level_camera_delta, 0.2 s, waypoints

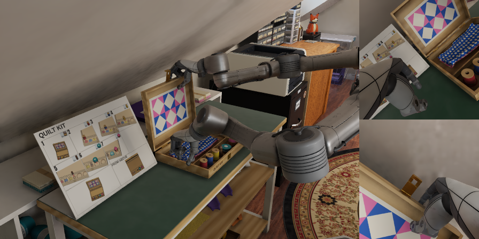R -21 465 1477, -45 84 30, -69 -54 47, 23, tips 14 24 134, 16 78 135, 7 48 80, -11 43 71. L 15 621 1079, -7 100 6, 72 9 -69, 15, tips 15 -29 134, 16 -73 135, 7 -47 80, -11 -44 71. Base. Camera 738, 0 40 92, 100 0 0

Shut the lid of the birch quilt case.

R522499485497500494499t500500500i500500500m500499500r500500500 L500500500500500500501t500500500i500500500m500500500r500500500 B500500500
